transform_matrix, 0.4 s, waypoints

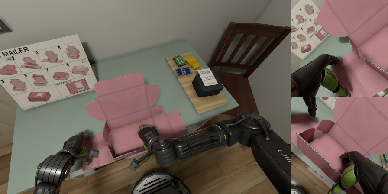R 397 -18 822, -8 2 -100, 99 14 -8, 96, tips 15 -12 123, 21 106 124, 3 105 125, -13 107 122, -28 104 102. L 462 239 839, -11 0 -99, -99 7 11, 96, tips 15 13 123, 21 -106 124, 4 -103 126, -12 -107 122, -28 -104 102. Base. Camera 287 24 1471, 46 -17 -87, -35 -94 0
right matrix: -0.134 0.987 -0.083 0.397 0.990 0.136 0.020 -0.018 0.031 -0.079 -0.996 0.822; gripper: 0.096; thumb: 0.015 -0.012 0.123; index: 0.021 0.106 0.124; middle: 0.003 0.105 0.125; ring: -0.013 0.107 0.122; little: -0.028 0.104 0.102
left matrix: -0.071 -0.991 -0.111 0.462 -0.997 0.071 0.004 0.239 0.004 0.111 -0.994 0.839; gripper: 0.096; thumb: 0.015 0.013 0.123; index: 0.021 -0.106 0.124; middle: 0.004 -0.103 0.126; ring: -0.012 -0.107 0.122; little: -0.028 -0.104 0.102
base: 0.000 0.000 0.000

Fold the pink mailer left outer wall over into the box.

right matrix: -0.131 0.985 -0.114 0.394 0.991 0.134 0.018 -0.019 0.033 -0.111 -0.993 0.810; thumb: 0.016 -0.011 0.124; middle: 0.004 0.104 0.126
left matrix: -0.191 -0.980 0.048 0.442 -0.948 0.171 -0.268 0.246 0.254 -0.097 -0.962 0.847; thumb: 0.015 0.012 0.123; index: 0.022 -0.105 0.124; middle: 0.004 -0.106 0.125; ring: -0.012 -0.106 0.122; little: -0.028 -0.104 0.103
